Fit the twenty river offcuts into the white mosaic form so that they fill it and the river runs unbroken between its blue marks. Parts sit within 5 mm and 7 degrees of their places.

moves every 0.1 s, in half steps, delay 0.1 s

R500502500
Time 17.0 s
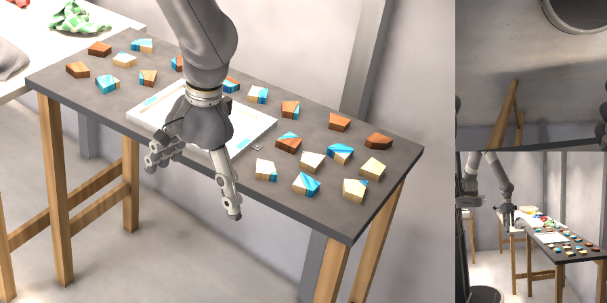C537 R505682467500600500429500570152t500408676i530590678m500590678r470590678e448533459

B501500497
B504500489
B508500477
B513500466
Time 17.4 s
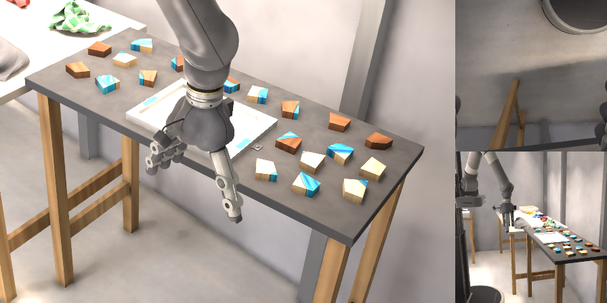C537 R506682465500600500431500572152t500408676i530590678m500590678r470590678e449533458

R501504498 B517499456
B520499447
R501502498 B522499440
B525499434
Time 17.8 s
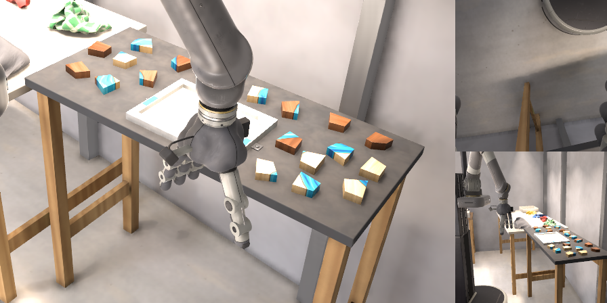C537 R512682451500600500442500581152t500408676i530590678m500590678r470590678e453533453

B527498428
R500502500 B528498424
B529498424
R498502499 B529498424
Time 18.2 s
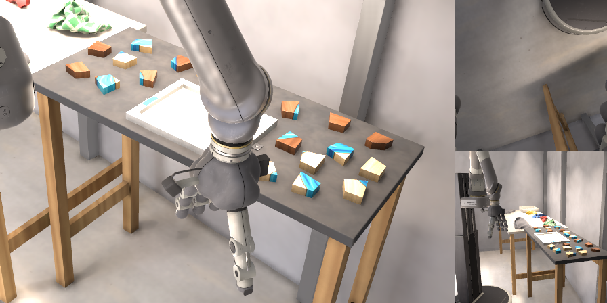C537 R516682429500600500461500592152t500408676i530590678m500590678r470590678e460533444

B528498425
B527498428
B525498433
B523498439
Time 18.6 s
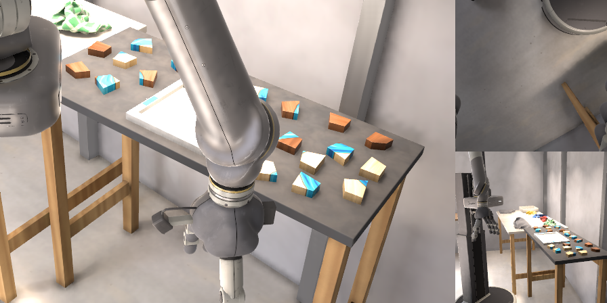C537 R515682403500600500486500599152t500408676i530590678m500590678r470590678e465533431

B520499448
B517499457
B513499465
R499502502 B509499475
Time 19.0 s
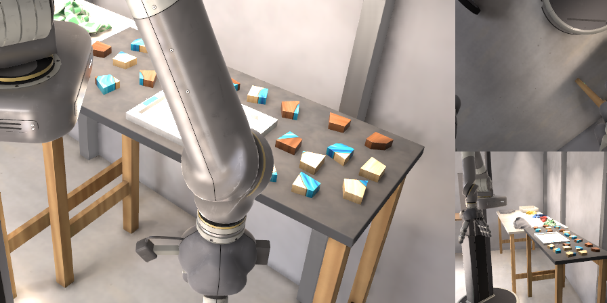C537 R512682389500600500500500600152t500408676i530590678m500590678r470590678e466533424

R501502503 B505499487
B502500497
B502500507
B504500517
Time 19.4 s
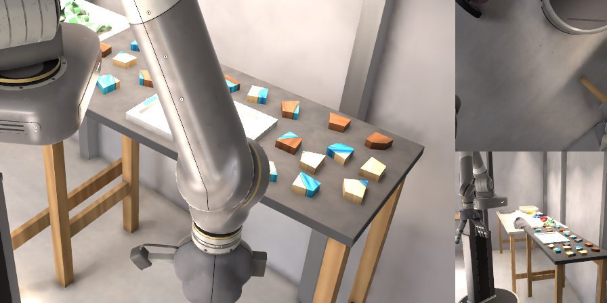C537 R512682388500600500501500600152t500408676i530590678m500590678r470590678e467533423

B506500528
R503502502 B508500537
R502502504 B511500545
B513500553
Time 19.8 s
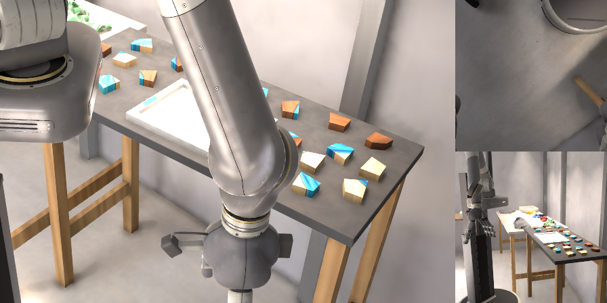C537 R522682396500600500493500600152t500408676i530590678m500590678r470590678e472533427

B514500561
R502502501 B515501567
B516501572
B517501575
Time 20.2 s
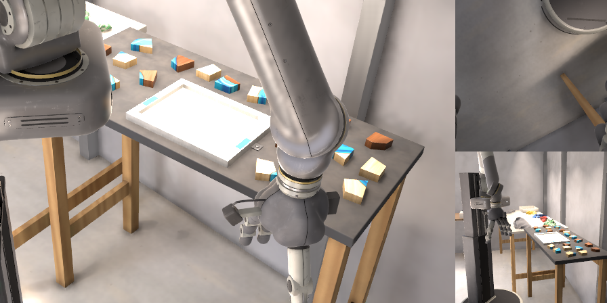C537 R542682418500600500474500597152t500408676i530590678m500590678r470590678e486533438

B519501579
B519501581
R501502503 B519501582
B519501582
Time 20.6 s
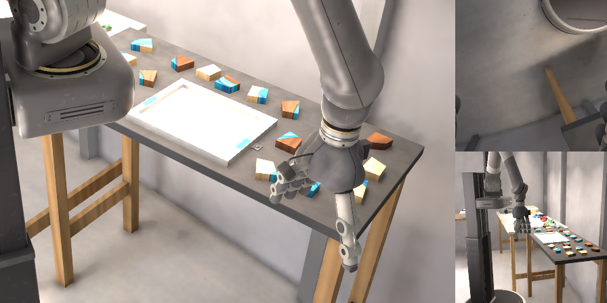C537 R559682450500600500452500588152t500408676i530590678m500590678r470590678e500533456

B518501580
B517501577
R498502499 B517501573
B516501568
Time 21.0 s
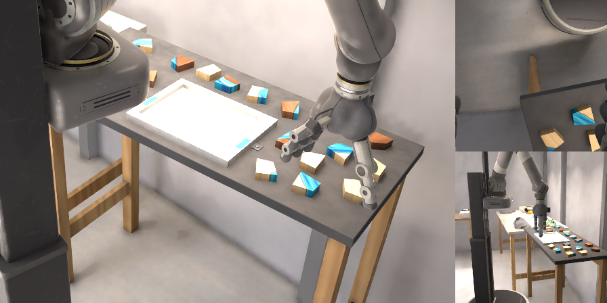C537 R569682489500600500431500572152t500408676i530590678m500590678r470590678e512533482

B514501561
B512501553
B511501545
R499502497 B509501536
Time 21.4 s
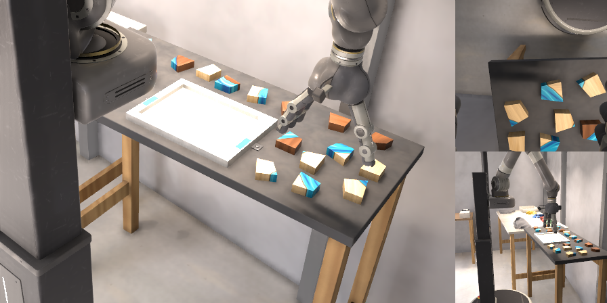C537 R570682512500600500421500561152t500408676i530590678m500590678r470590678e514533495

B506500526
B504500517
R500500496
hold
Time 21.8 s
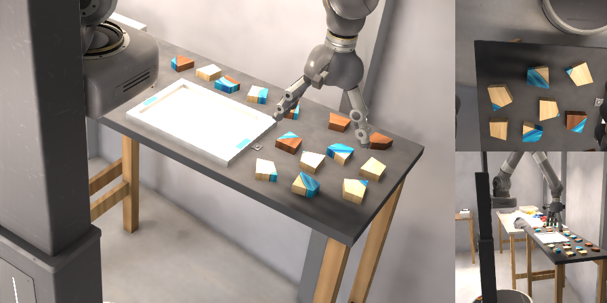C537 R569682523500600500416500555152t500408676i530590678m500590678r470590678e515533504

hold
hold
hold
hold
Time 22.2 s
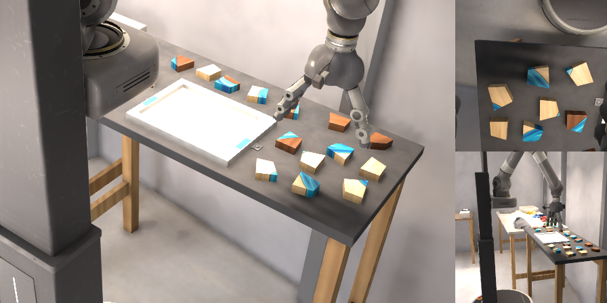C537 R569682523500600500417500555152t500408676i530590678m500590678r470590678e515533504

hold
hold
R500500500e488502497
Re483506497
Re480508498
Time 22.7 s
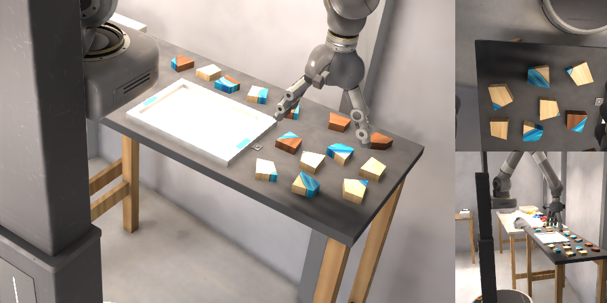C537 R569682523500600500417500555152t500408676i530590678m500590678r470590678e513534503

Re480508498
Re479510497
Re477514496
Re473516495
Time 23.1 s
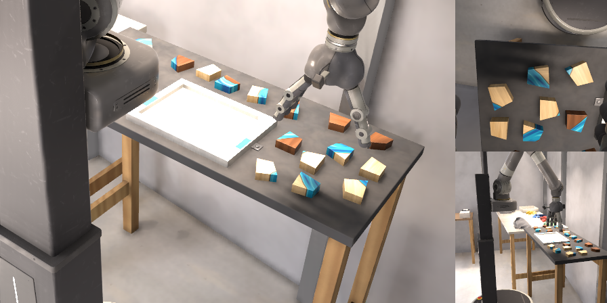C537 R569681523500600500417500555152t500408676i530590678m500590678r470590678e509537503

Re472518497
Re470520496
Re470522496
Re469522498
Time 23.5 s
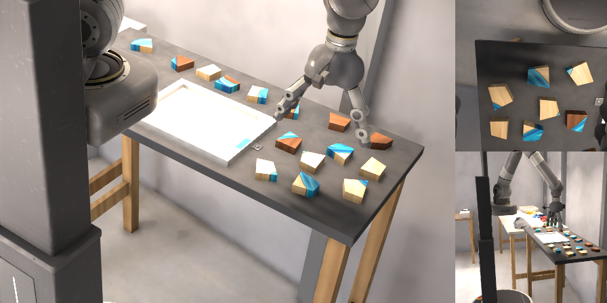C537 R569681523500600500417500555152t500408676i530590678m500590678r470590678e504542502

Re470524499
Re470524499
Re473526498
Re473526498
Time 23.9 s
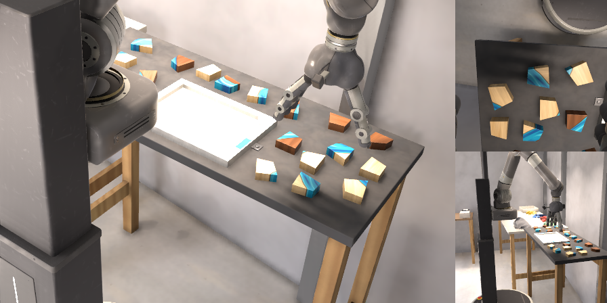C537 R569681523500600500417500555152t500408676i530590678m500590678r470590678e498548502

Re472526500
Re472528500
Re473530498
Re475530499
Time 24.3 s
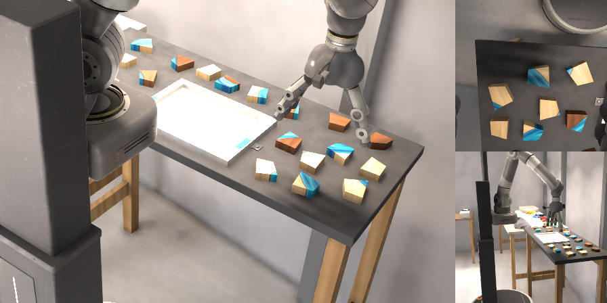C537 R569681523500600500416500555152t500408676i530590678m500590678r470590678e492554501

Re477530500
Re478526501
Re483522501
R500504500e487516502
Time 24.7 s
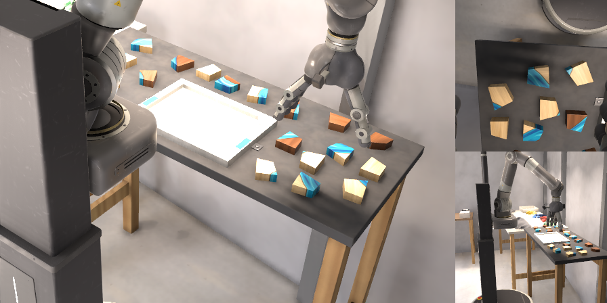C537 R569681523500600500417500555152t500408676i530590678m500590678r470590678e488560502

Re491514499
hold
R500504500e493508500
hold
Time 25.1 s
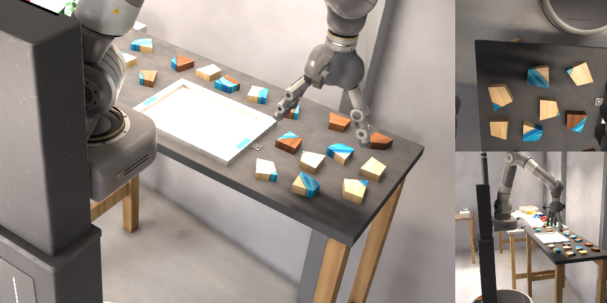C537 R569681523500600500417500555152t500408676i530590678m500590678r470590678e487562501

hold
hold
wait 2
Ri500506497r500506497
Ri500517492r500517492
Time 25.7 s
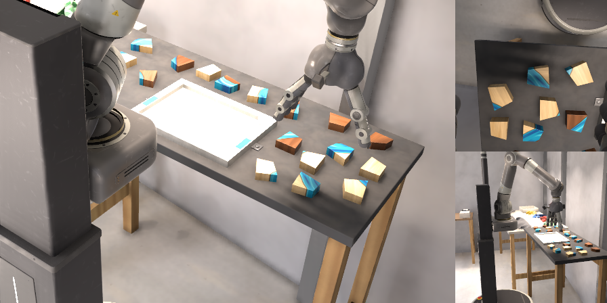C537 R569682523500600500417500555152t500408676i530590678m500590678r470590678e487563502

Ri500522488r500522488
Ri500522487r500522487
Ri500517488r500517488
Ri500513489r500513489
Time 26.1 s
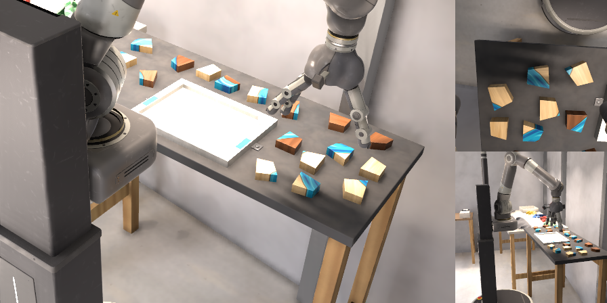C537 R569682523500600500417500555152t500407676i530614665m500590678r470614665e487563502

Ri500508493r500508493
hold
R499502502t500504500m500496500
R497504505t500512500m500488500
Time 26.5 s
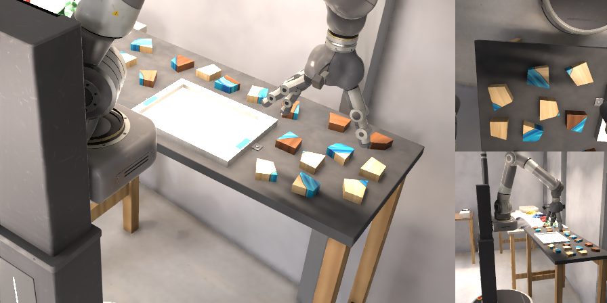C537 R569682523500600500417500555152t500407676i530625657m500590678r470625657e487563502

R492506514
R482510531t500510499m500490499
R469514552t500508499m500490499
R460518567500502500500t500507500m500489500
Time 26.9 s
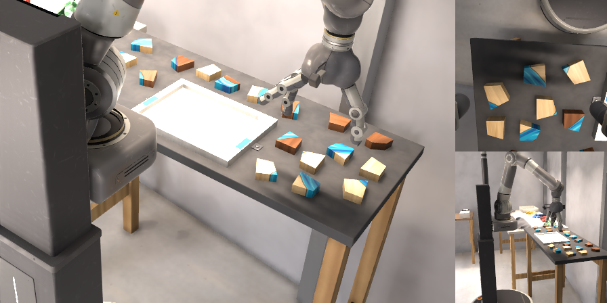C537 R566683528500600500417500555132t500420676i530625657m500576678r470625657e485563503

R457522577t500507500m500488500
R455524580t500507500m500488500
R454524577500502500500t500507500m500488500
R454522577t500508500m500488500
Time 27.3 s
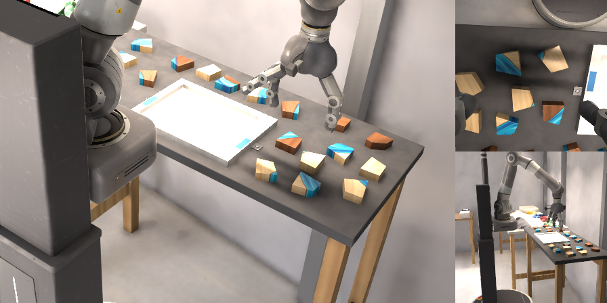C537 R558687542500600500417500556113t500427676i530625657m500563678r470625657e485563507

R453522579t500508499m500488500
R454522582t500509499m500488496
R453522579502502501500t500509500m500488491
R453522579t500510500m500487484
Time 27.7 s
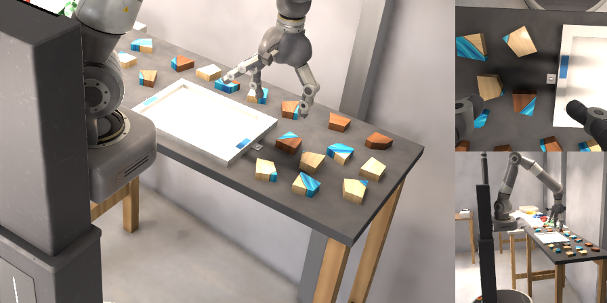C537 R546692562500600499418500557085t500437676i530625657m500546676r470625657e486564514

R453524579t500510500m500494491
R455522580500502500500t500510500m500496493
R454522577t500511494m500498496
R456522579t500512489
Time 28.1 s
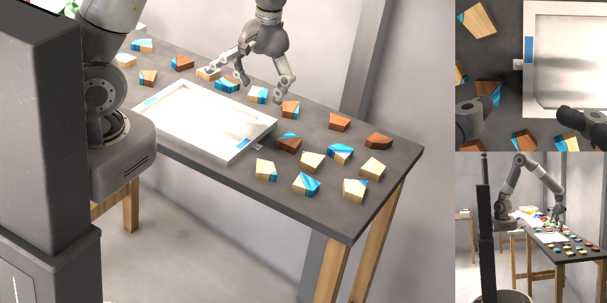C537 R537696578500600499419500559067t500447676i530625657m500537664r470625657e488566519

R453524579503500499500t500512485
R455522580503502499500t500510490m500497498
R454522577t500508500i500495504m500490496r500495504
R453522579t500499500i500500501m500501500r500500501
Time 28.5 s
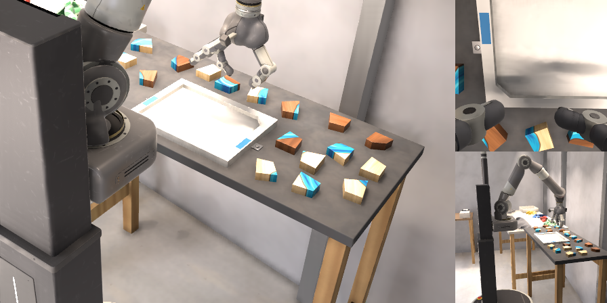C537 R527700595500600499420500559049t500462662i530625657m500534660r470625657e491569529

R453522579t500499496m500503501
R455522580502502501500
R456522579t500499498
R454522577t500499499
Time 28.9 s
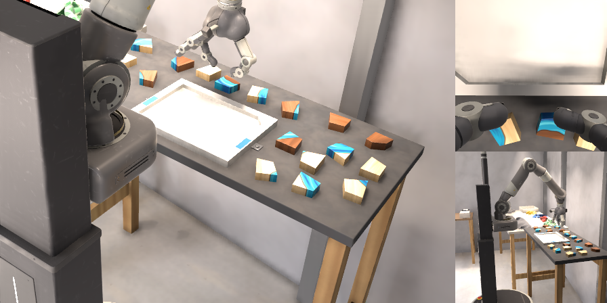C537 R516705615500600500420500560047t500464658i530624657m500534660r470624657e492576544

R454522577501502498500
R453522579
R453522579502502501500
R456522579
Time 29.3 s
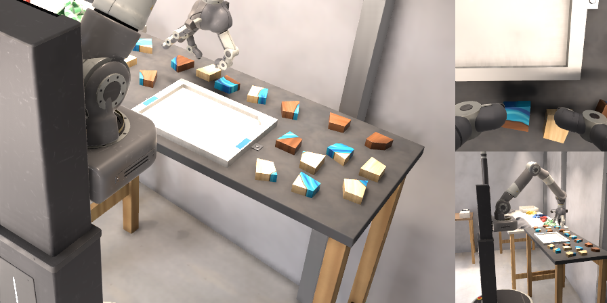C537 R505710633500600499421501562048t500463658i530624657m500534660r470624657e491584557

R456524579
R453524579
R454524577501502498500
R459524569
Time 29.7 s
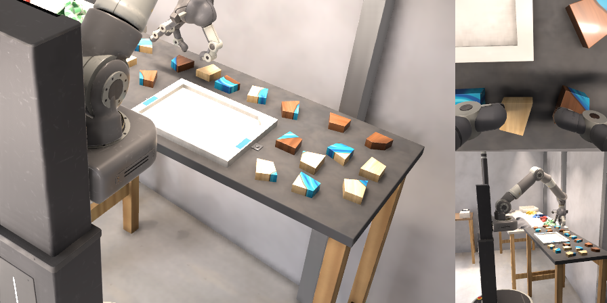C537 R496714648500600499421500562048t500463658i530624657m500534660r470624657e489592566

R466524557502502501500
R480518537
R492512518
R496508507
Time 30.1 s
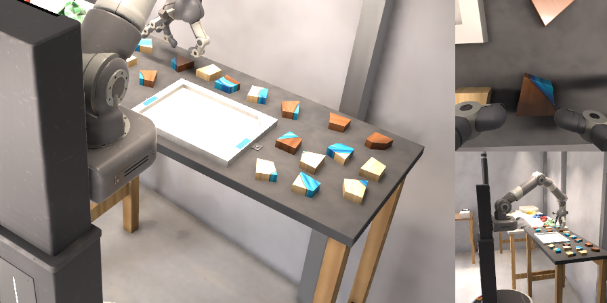C537 R489719661500600499422500563048t500463658i530624657m500534660r470624657e485601576

hold
hold
hold
R498512499
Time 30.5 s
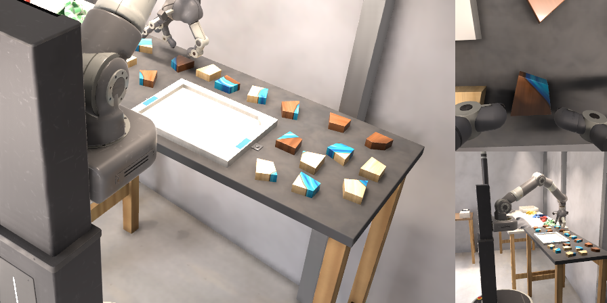C537 R489719662500600500422500563048t500463658i530624657m500534660r470624657e485602576

R498522499501498498500
R498530499
R498532499
R500528500
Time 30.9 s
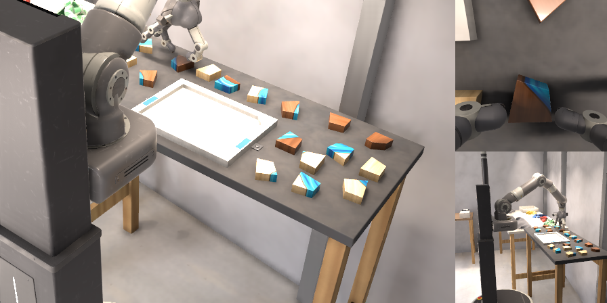C537 R488725662500600500422500562048t500463658i530624657m500534660r470624657e485604578

R502520501t500500501
R503512499t500502500i500499501m500497499r500499501
R501508498t500503500i500501500m500497500r500501500
R498504499t500504499m500495500
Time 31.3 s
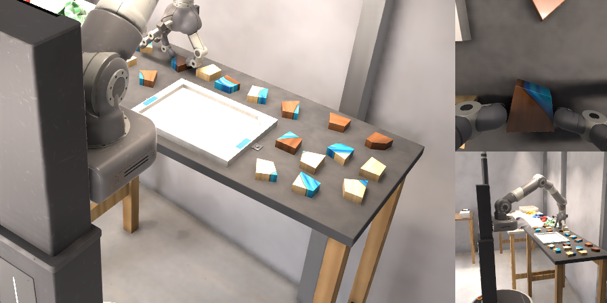C537 R488728662500600500422500562046t500464658i530624657m500533659r470624657e485606579

Rm500496501
Rt500505500m500496501
Rt500503500i500499500m500498500r500499500
Rt500505499i500498502m500495497r500498502
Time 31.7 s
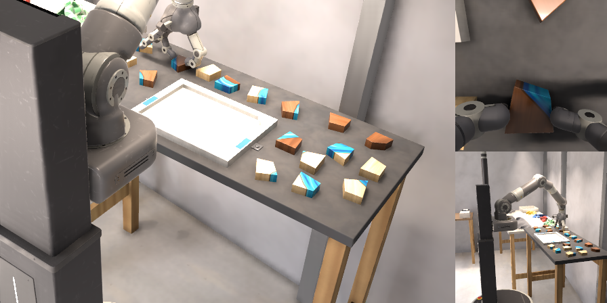C537 R488728662500600500422500562040t500467658i530623658m500530661r470623658e485606579

Rt500507497i500494505m500490495r500494505
Ri500492506r500493506
Rt500507497i500491507m500489495r500491507
R500500500i500492506r500492506
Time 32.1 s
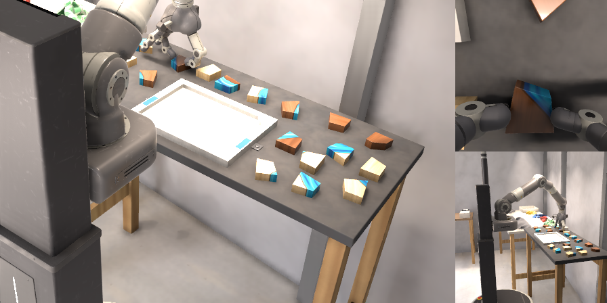C537 R488728662501600500422500562040t500467658i530614665m500530660r470615665e485606579

R500494500i500492505r500494504
R500482500i500494504r500495503
R501470498500504500500i500495503r500496503
R502462492500516500500i500494503r500494503
